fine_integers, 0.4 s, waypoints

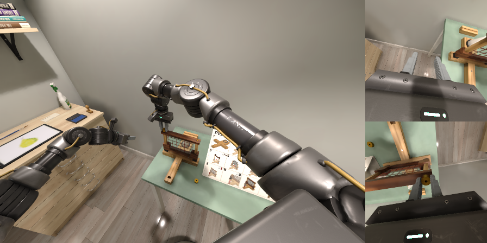R 675 -142 1019, 0 0 -100, 66 75 0, 21. L 732 62 979, 51 -51 -70, -71 -71 0, 43. Base. Head -23 39. Camera 129 -33 1521, 71 -30 -63, -39 -92 0
67512,-14182,101900,-11145,-29366,12,2136,73178,6210,97866,24458,-10121,10304,4299,0,0,0,-3980,6834

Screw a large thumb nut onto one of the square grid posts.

67537,-14199,101877,-11130,-29359,130,3636,73180,6182,97854,24462,-10122,10303,4299,0,-1,5,-3978,6833
